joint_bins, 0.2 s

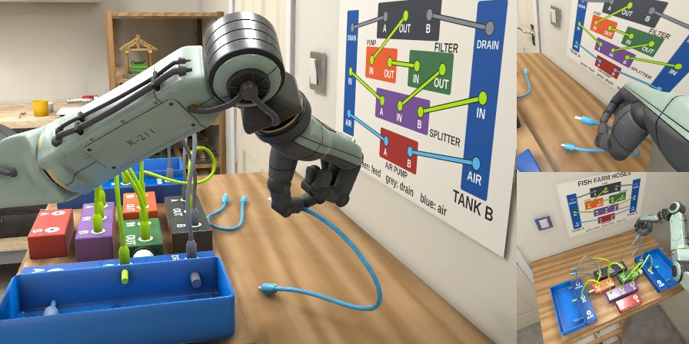R joints 27 57 61 41 -95 -31, 789 -178 139, -2 30 -95, 93 36 10, 0, tips 22 45 130, 25 63 131, 8 54 75, -14 52 67. Torso joints 606. Base. Camera 578 -834 371, 22 94 -25, 97 -23 0

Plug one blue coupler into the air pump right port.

132 139 124 142 130 112 0 128 129 128 128 127 127 128 128 128 128 128 128 128 128 128 128
